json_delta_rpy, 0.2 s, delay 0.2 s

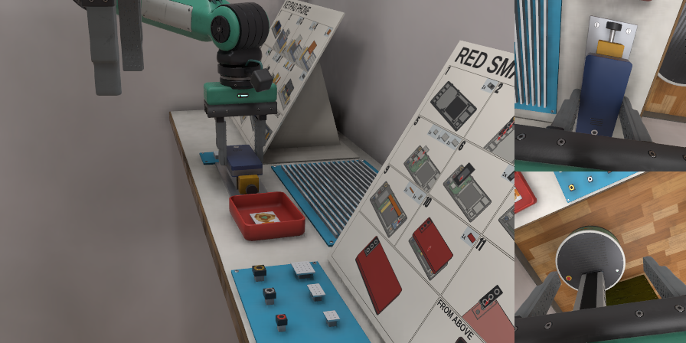R 366 -147 257, 0 0 -100, 0 -100 0, 110. L 473 242 46, 0 1 -100, -98 -19 0, 49. Camera 482 -724 356, 2 94 -33, 100 -2 0

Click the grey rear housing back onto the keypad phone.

{"right": {"position": {"x": 0.9, "y": -0.1, "z": -0.3}}, "left": {"position": {"x": 0.9, "y": -0.2, "z": 5.6}, "rotation": {"roll": -0.1, "pitch": 0.3, "yaw": 0.0}, "grip": 0.57}}
